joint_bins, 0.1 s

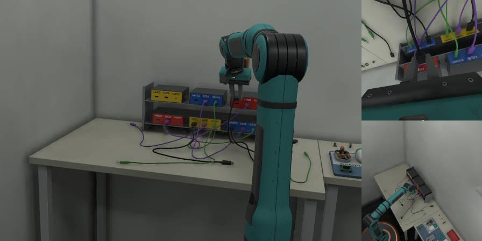R joints -18 -3 100 -14 59 30, 704 157 209, 45 -7 -89, 13 99 -2, 19. Camera -1082 0 565, 95 20 -25, 21 -98 4

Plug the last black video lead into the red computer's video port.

129 132 128 128 124 127 0
